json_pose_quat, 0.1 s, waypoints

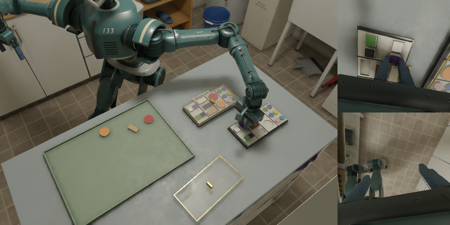R 310 -367 170, 0 0 -100, 0 -100 0, 110. L 98 683 39, -1 0 -100, -47 -88 0, 21. Base. Camera 812 702 958, -54 -28 -79, -47 88 0
{"right": {"position": [0.310, -0.367, 0.170], "rotation": [0.000, 1.000, 0.000, 0.000], "gripper": 0.110}, "left": {"position": [0.098, 0.683, 0.039], "rotation": [0.000, 0.970, -0.243, -0.003], "gripper": 0.021}, "base": [0.000, 0.000, 0.000]}

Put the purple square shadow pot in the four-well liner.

{"left": {"position": [0.099, 0.683, 0.033], "gripper": 0.012}}
